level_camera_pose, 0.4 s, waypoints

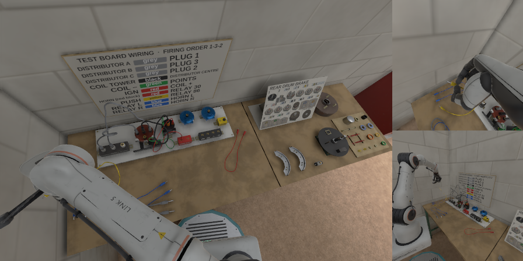R -378 621 71, -15 94 -29, -79 6 61, 0, tips 25 53 155, 27 78 157, 9 65 89, -15 61 79, -32 59 72. Base. Camera 989, 10 89 44, 99 -11 0
R406655268485594471421506561000t500500500i500500500m500500500r500500500l500500500 B500500500

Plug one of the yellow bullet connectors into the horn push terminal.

R408626264484594470415502552000t501511495i501489494l501500500
